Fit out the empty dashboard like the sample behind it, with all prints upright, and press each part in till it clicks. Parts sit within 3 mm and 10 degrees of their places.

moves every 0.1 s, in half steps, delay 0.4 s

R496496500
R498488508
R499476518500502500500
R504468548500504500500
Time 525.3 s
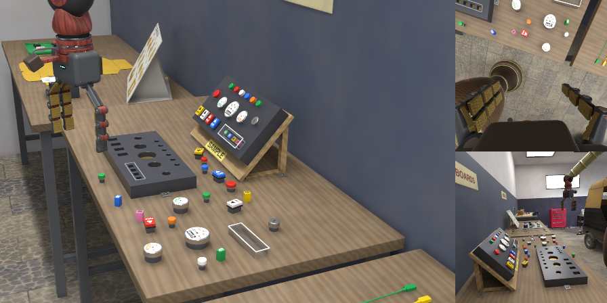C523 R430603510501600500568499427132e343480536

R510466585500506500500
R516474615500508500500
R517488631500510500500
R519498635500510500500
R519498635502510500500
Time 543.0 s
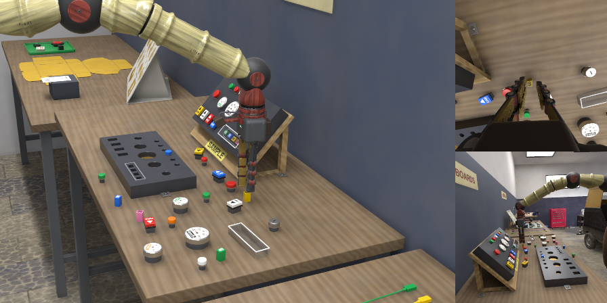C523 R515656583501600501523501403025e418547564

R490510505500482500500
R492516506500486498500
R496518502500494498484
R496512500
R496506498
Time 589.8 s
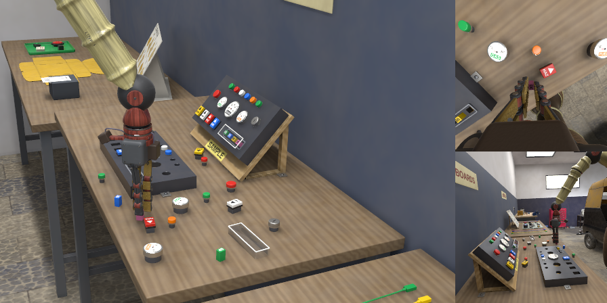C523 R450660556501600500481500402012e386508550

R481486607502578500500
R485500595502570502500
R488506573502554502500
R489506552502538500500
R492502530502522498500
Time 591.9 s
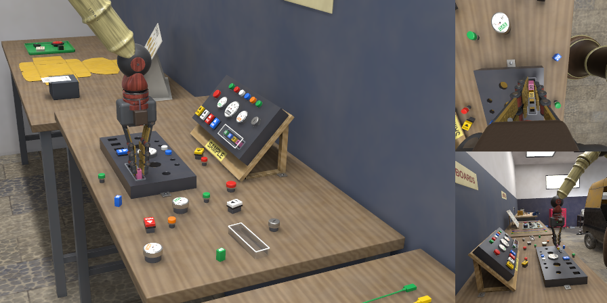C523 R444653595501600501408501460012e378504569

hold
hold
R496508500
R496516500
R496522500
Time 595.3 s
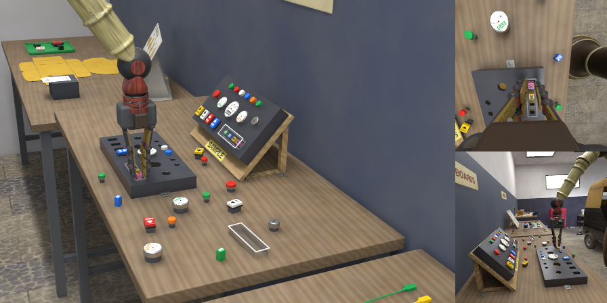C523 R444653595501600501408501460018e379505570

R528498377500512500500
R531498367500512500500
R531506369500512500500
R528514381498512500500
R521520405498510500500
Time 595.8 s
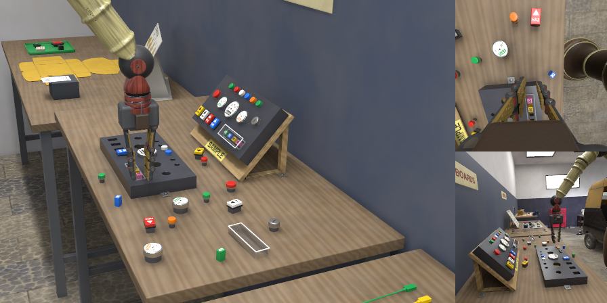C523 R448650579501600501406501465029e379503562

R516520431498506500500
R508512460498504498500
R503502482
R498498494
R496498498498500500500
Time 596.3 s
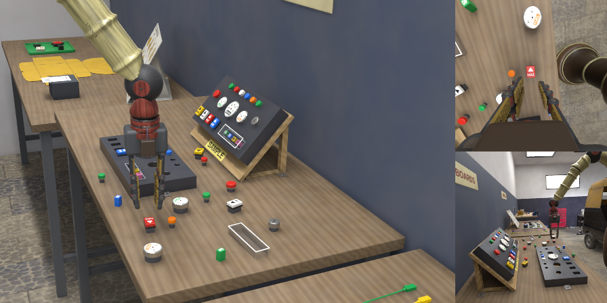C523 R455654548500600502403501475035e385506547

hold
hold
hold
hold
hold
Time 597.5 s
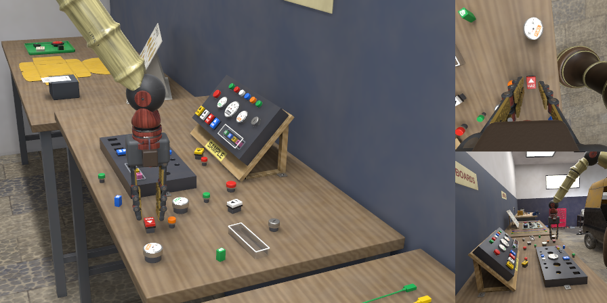C523 R457658544501600501403501474035e388509544

hold
hold
R498498500500500500490
R498498500500500500490
R498498500500500500490
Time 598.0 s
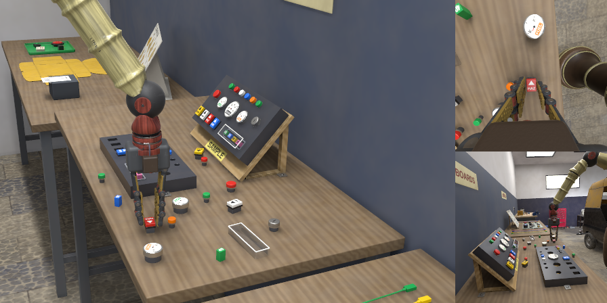C523 R457661544501600501404501474024e389511544

hold
hold
hold
R496486506500498500500
R491470516500494500500
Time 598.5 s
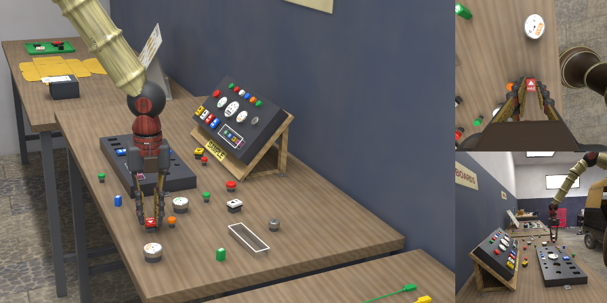C523 R457661544501600501404501474023e390511544

R482440545500478498500
R470420577500462498500
R461428606500448500500
R454452624500440502500
R453478632500436502500
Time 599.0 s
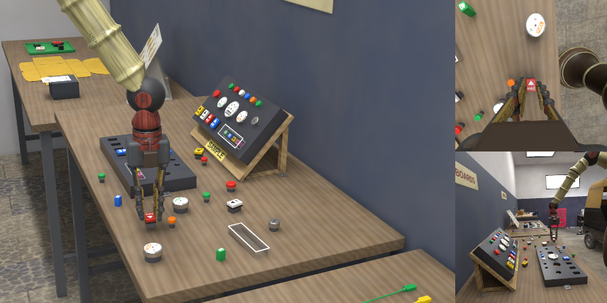C523 R456657546501600501405501470023e388509545

R455492632502436502500
R453498630502436502500
R451496630502436500500
R451496632502434500500
R451496634502434500500
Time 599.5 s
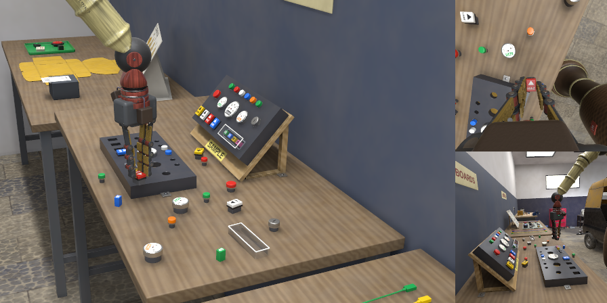C523 R445644577501600499432500427023e375499558

R453498632502436500500
R453500630502436502500
R456504626502438502500
R460510616504442500500
R467518592504454500500
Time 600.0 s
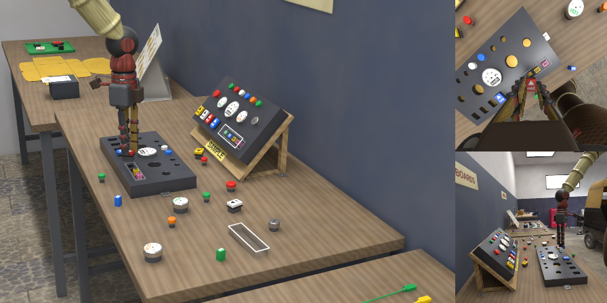C523 R433644612501600499484500401023e370499574

R475522567502466500500
R484518537502480500500
R493508516502490500500
hold
hold
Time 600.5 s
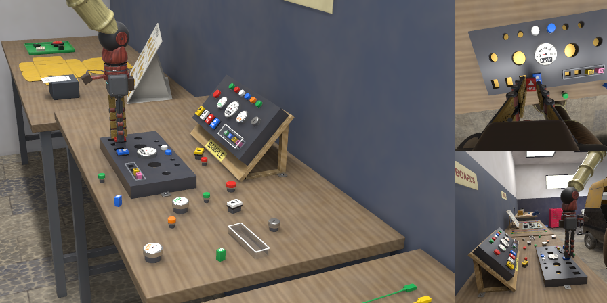C523 R423647642501600500533500406023e366504590

hold
R500498500
hold
R500500498
R500504496
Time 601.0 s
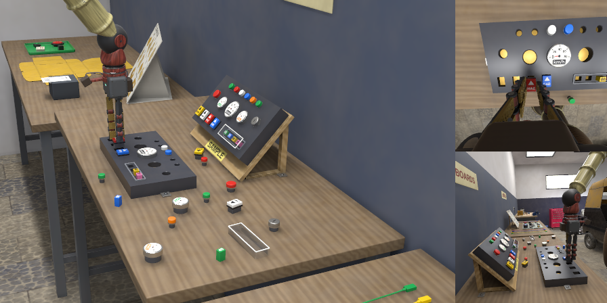C523 R421649645501600501540500408023e366506593

R498508496
R498510496
R500512498
R500514498
R500518498
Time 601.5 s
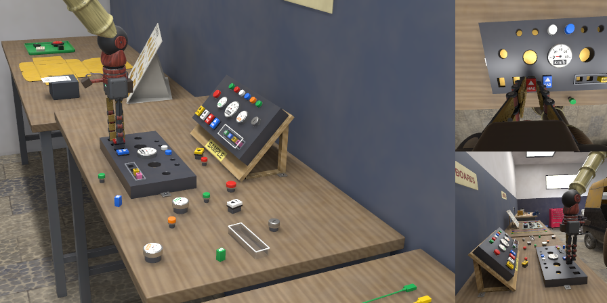C523 R421651646501600501540500408023e367507594

R500520498
R500506498
hold
hold
R498510498
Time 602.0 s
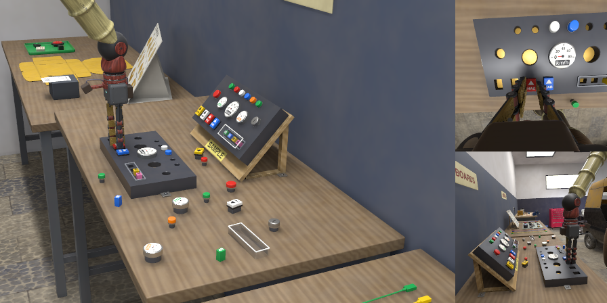C523 R421655646501600501540500408023e368509595

R498518498
R498524498
R498530498
hold
hold
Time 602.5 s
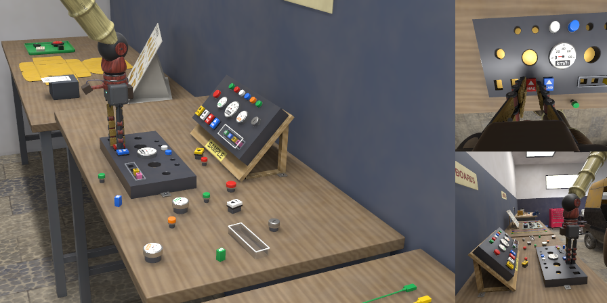C523 R421655646501600501540500408023e369509596

hold
R498512500
R498498500
R498492500
R498490500
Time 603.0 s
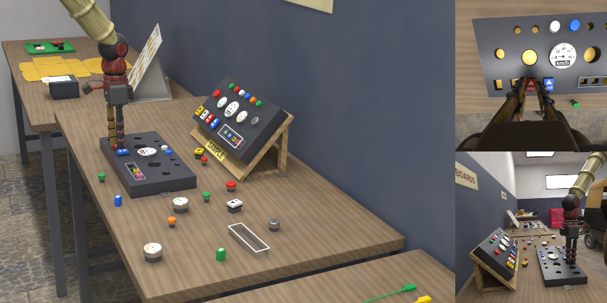C523 R421655645501600501540500408023e370510596

hold
hold
hold
R498492500500500500510
R498496500500500500506
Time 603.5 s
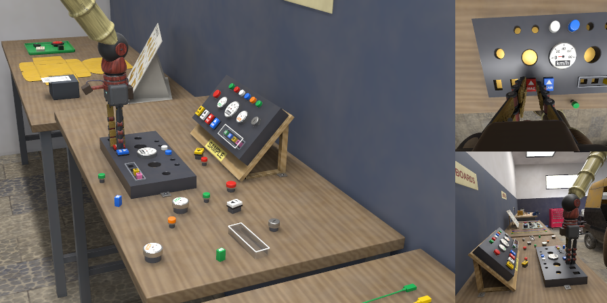C523 R421655645501600501540500408023e369509595

hold
hold
hold
hold
hold
hold
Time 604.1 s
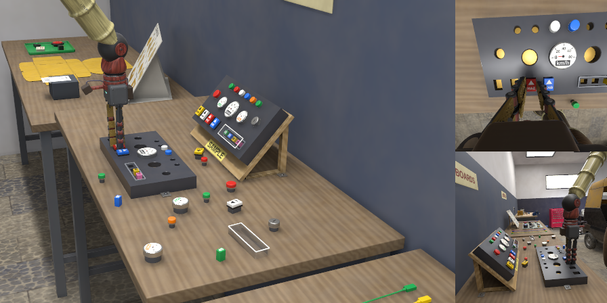C523 R421655646501600501540500408026e368509595

hold
R502496496
R502496494
hold
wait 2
R500486496
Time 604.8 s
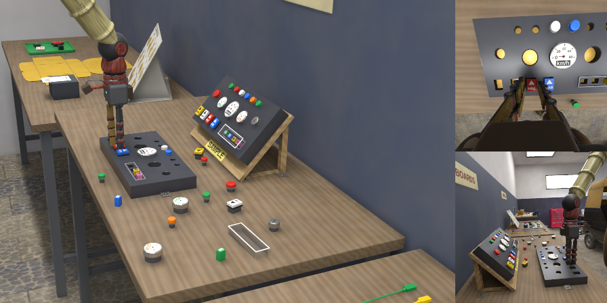C523 R421655646501600500540500408029e368509595

R500474492502498500500
R503470476502492500500
R506474452500484500495
R512486415500472500500
R520494383500460500500
R521498363498454500500
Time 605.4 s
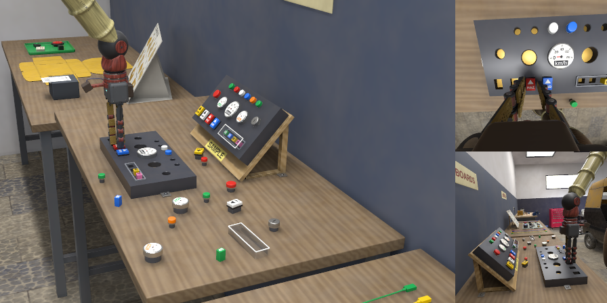C523 R422653645501600501541500409029e368508594

R521496359498452500500
R521498361498450500500
R523500363498450500500
R521508367498452500500
R516518377498456500500
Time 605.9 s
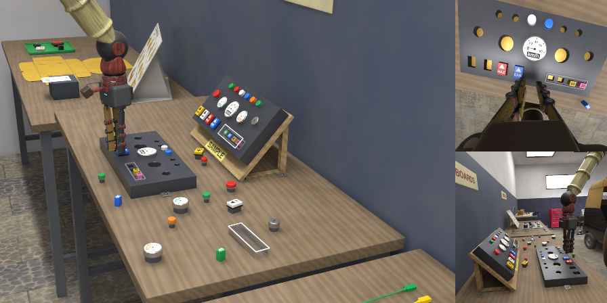C523 R426650621501600502565500424024e368502581

R513524401496464498500
R512524427496474498500
R506516458498484500500
R501504480
R498498494498498498500
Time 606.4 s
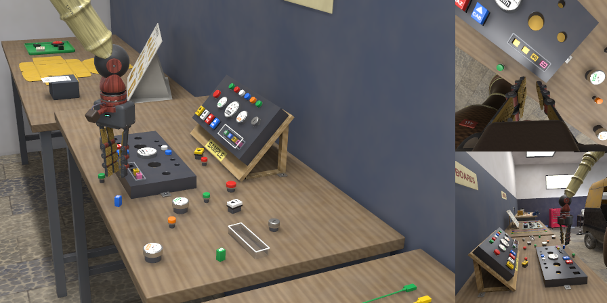C523 R432652586500600502591501459024e371499564

hold
hold
hold
hold
hold
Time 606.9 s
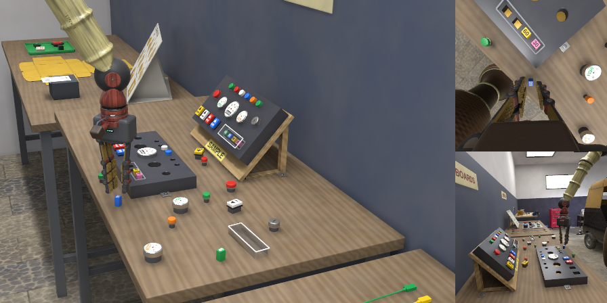C523 R434656574501600501596500472024e374501559

R496496502
R494496504
Re514500509
hold
R498498500
hold
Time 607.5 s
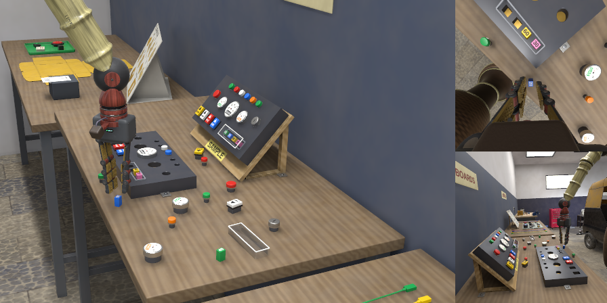C523 R434656575501600501596499472024e374501559

R498500500500502500500
R498506498500506500500
R498514498500506500500
R498518500500504500500
R498516500500502500485
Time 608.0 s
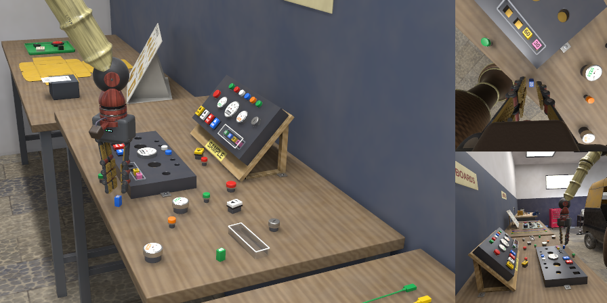C523 R433656575501600501596499471024e375501560

R498510500
hold
R496498500
R496498500500500500480
hold
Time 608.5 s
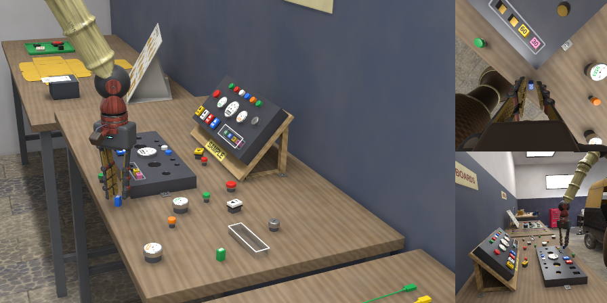C523 R434661575501600501595500468024e378503560

hold
hold
hold
hold
hold
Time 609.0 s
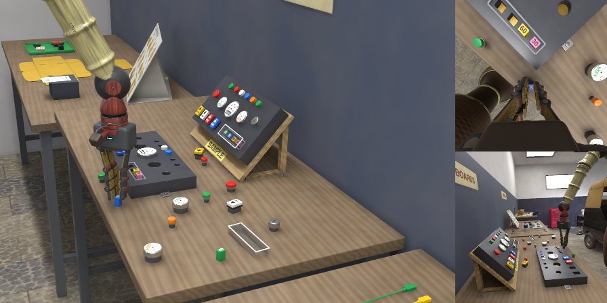C523 R434661575501600501595500468012e378504560

hold
R498488504500498498500
R497474512500492498500
R502446540500474500500
R506428570500456502500
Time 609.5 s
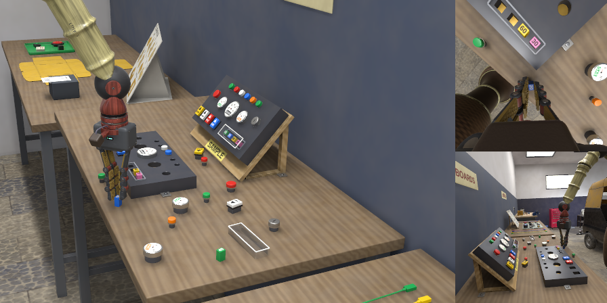C523 R434661575501600501595500468012e378504560

R511434599500442500500
R510456611500434500500
R511480605500436500500
R510496587502446500500
R505510558502462500500
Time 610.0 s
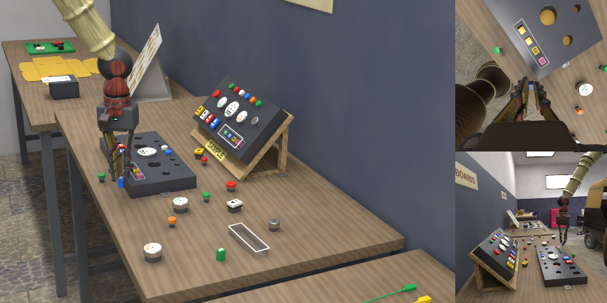C523 R435650585501600501600499491012e373499563

R502516534502478500500
R501514516502490498500
R500508504
R498502498502500500500
hold
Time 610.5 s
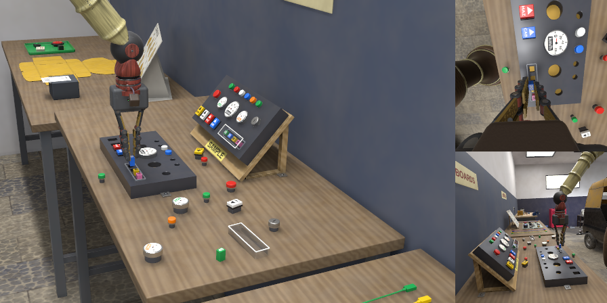C523 R437648608500600500593500537012e373501574

hold
hold
hold
R498502498
R498506498
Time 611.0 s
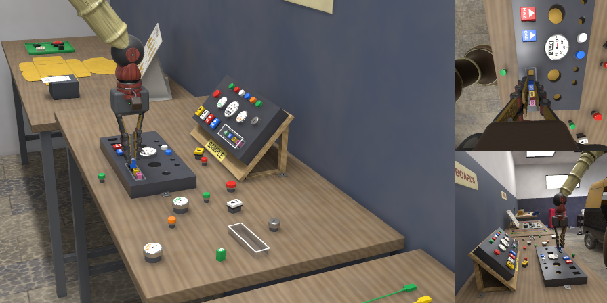C523 R437650610501600501592499540012e374503576

R498508498
R500508500
R500510500
R498512500
R498512498
R498508498
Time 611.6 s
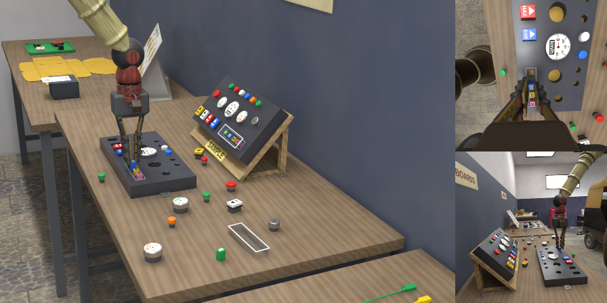C523 R437652609500600501592499540012e375504576

R498504500
hold
hold
R498510500
R498516498
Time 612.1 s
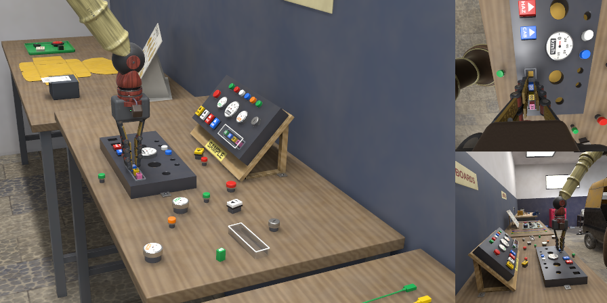C523 R437655609501600501592499540011e377506577

R498522498
R498526500
R498528500
hold
hold
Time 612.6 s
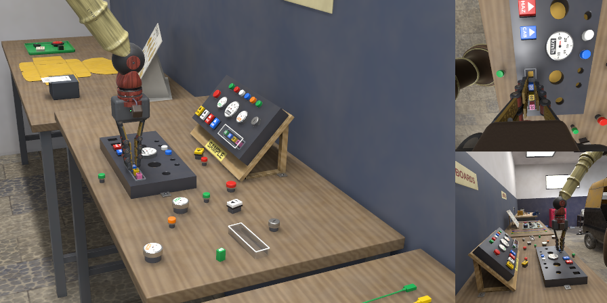C523 R437655609501600501592499540011e377506577

R498512498
R496498498
R498494500
R496490500
hold
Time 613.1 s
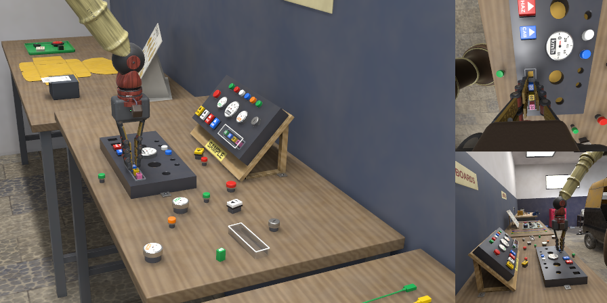C523 R437655610501600500592499539011e378507578

hold
R498490500
hold
hold
R498494500500498500510
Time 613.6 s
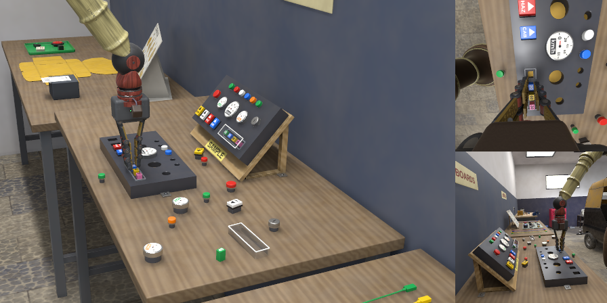C523 R437655609501600501592499540011e376506577

R498496500500498500506
hold
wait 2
R496498498500500500500
hold
R498498498
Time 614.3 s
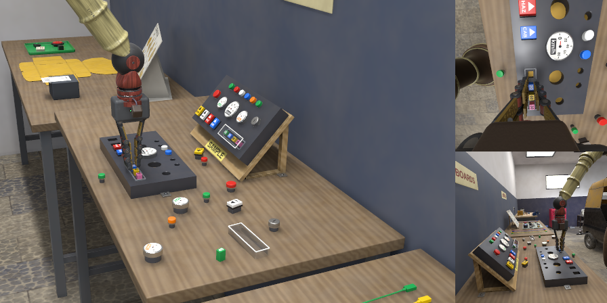C523 R437655609501600501592499540011e377506577

hold
hold
hold
R498486500
R500474496500502500506
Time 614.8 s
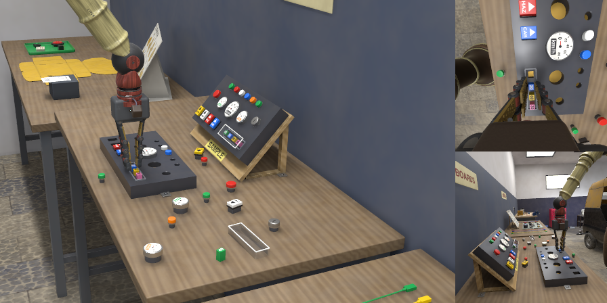C523 R437655609501600501592499540018e377506577

R509468482500508500500
R520472463500514500500
R540482432500528500500
R557494405500540500500
R568500387500546500500
R570498383500548500500
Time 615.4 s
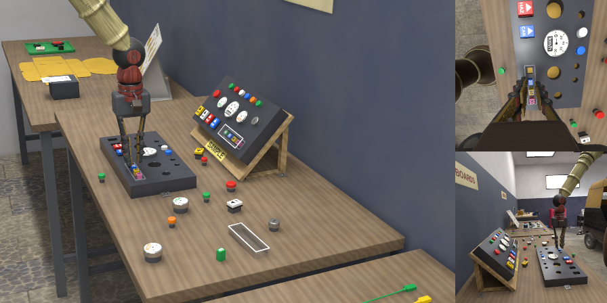C523 R439650607501600501593499536018e375504575

R570498383500548500500
R570496383498548500500
R570498383498550498500
R570498383498550498500
R570496383498550498500
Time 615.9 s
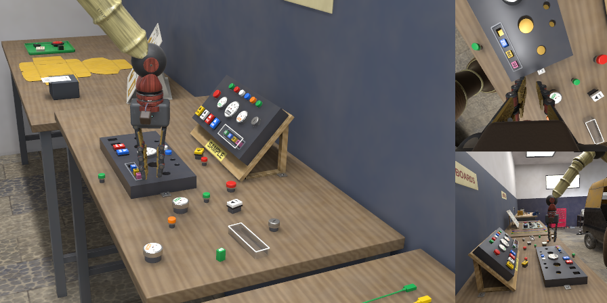C523 R456649581500600502600500499024e382505563

R570496385498548500500
R568498385498548500500
R568500385498548498500
R566512391498546498500
R559522401498542498500
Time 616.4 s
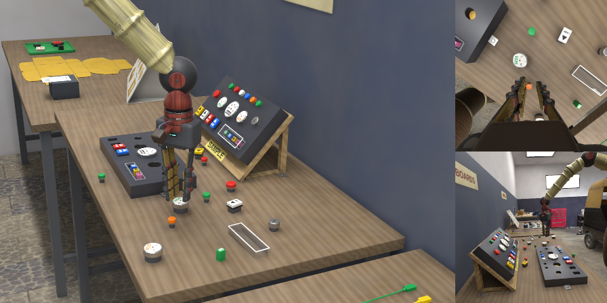C523 R475649549501600502589500455024e393511548

R548528420498534500500
R535524442498526498500
R520514467498516498500
R505502486
R500496498498502498500
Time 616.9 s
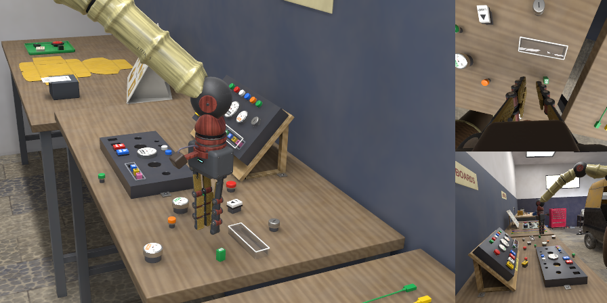C523 R493653520500600501563501423024e404524533

R498494500
hold
hold
R498504500500486500500
R498512500500476500500
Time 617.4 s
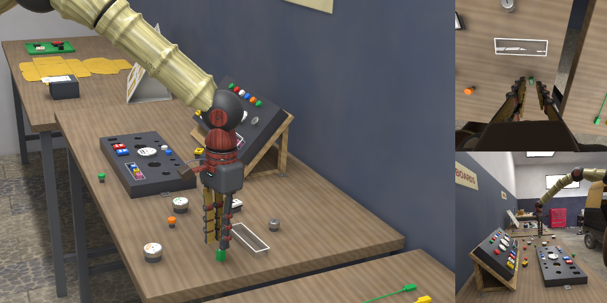C523 R497656514501600501555500417024e408531528

R498518500500482500500
R498516500500494498485
R496512500
R496504500500500500500
R496500500
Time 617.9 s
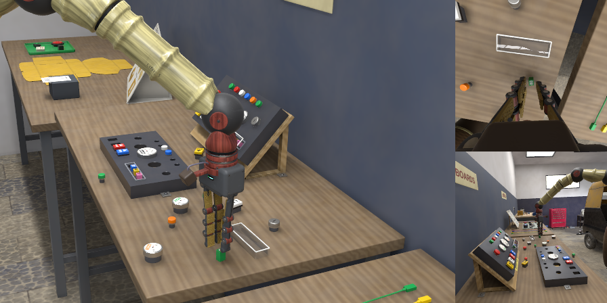C523 R498658514501600501564500423024e409532528

hold
hold
R496498500500500500494
R496498500500500500494
hold
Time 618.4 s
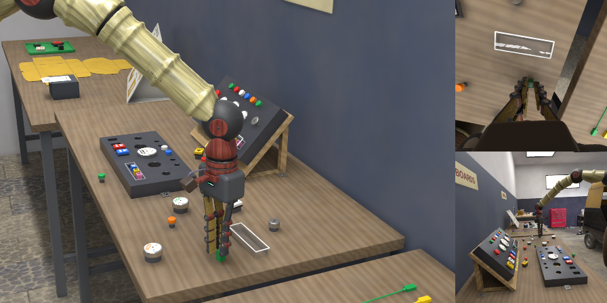C523 R498661514501600501564500424013e410534528

hold
hold
hold
R492486510500504500500
R483470523500512500500
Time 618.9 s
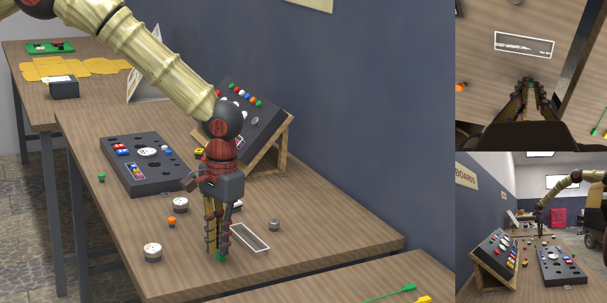C523 R498661514501600501564500424012e410534528

R465440554500528500500
R446420583500542500500
R435426605500554500500
R428450615500560502500
R428476616502562502500
R428492616502562502500
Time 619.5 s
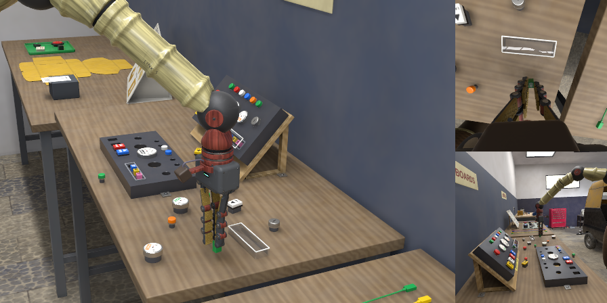C523 R494656519501600501556500417012e406527531

R426498614502562502500
R426496616502562502500
R426494618502562500500
R424496618502560502500
R426496616502560502500
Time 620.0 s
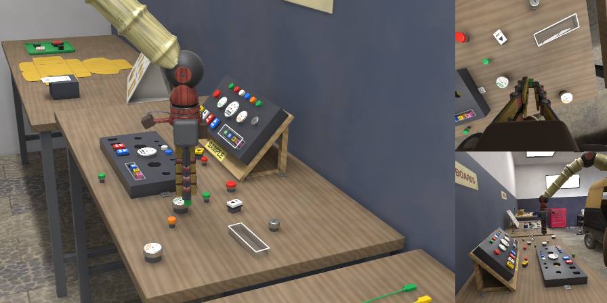C523 R476645549502600500506500400012e392510547

R428498616502562502500
R428498616502562500500
R428496615502560500500
R433498605502556500500
R441504593502550500500
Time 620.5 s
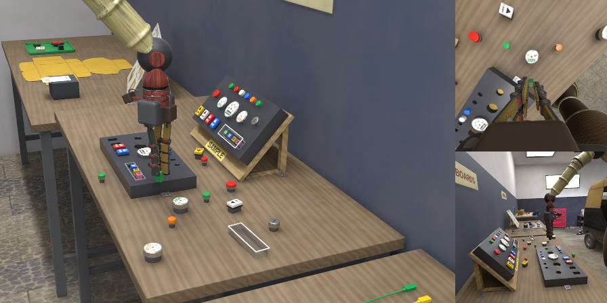C523 R457645580501600500452500413012e382504561

R456514570504538500500
R470522549504524502500
R483520525502512502500
R495512510500506500500
hold
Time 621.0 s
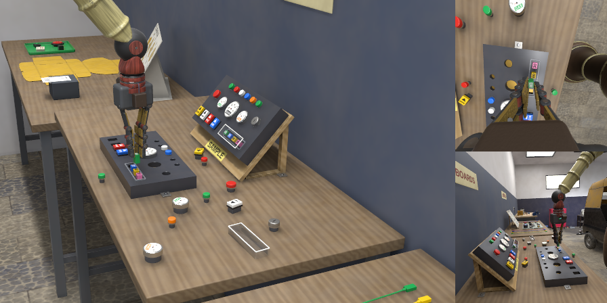C523 R439645609501600499414501449012e373501575

R498498498
hold
hold
hold
hold
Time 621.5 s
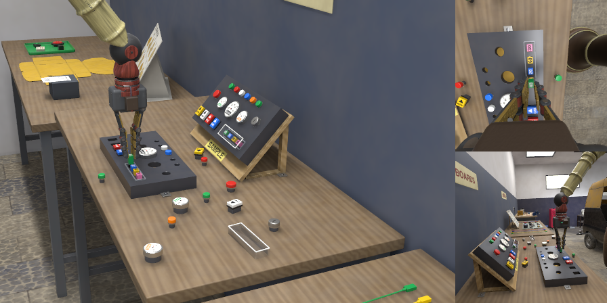C523 R435650616501600500408501460012e373504579

hold
R500498498
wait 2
R498496498
hold
R498498498
R498504500
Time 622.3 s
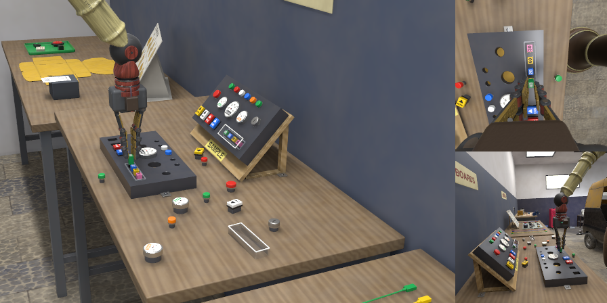C523 R435650616501600500408501460012e373504579

R498508500
R498508500
R498508498
R498510498
R498512498
R498514498
R498508498
